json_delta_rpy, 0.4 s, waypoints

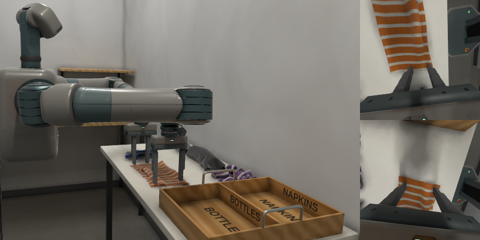R 515 -118 23, 0 0 -100, -100 0 0, 92. L 487 140 23, 0 0 -100, -100 -1 0, 48. Base. Camera 47 -1274 445, 40 90 -16, 92 -40 4

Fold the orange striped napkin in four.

{"right": {"position": {"x": 7.0, "y": -13.4, "z": 45.0}, "rotation": {"roll": 0.1, "pitch": -0.2, "yaw": 0.0}, "grip": 0.66}, "left": {"position": {"x": 2.2, "y": -10.0, "z": 33.2}, "rotation": {"roll": 0.0, "pitch": 0.1, "yaw": 9.8}, "grip": 0.45}}
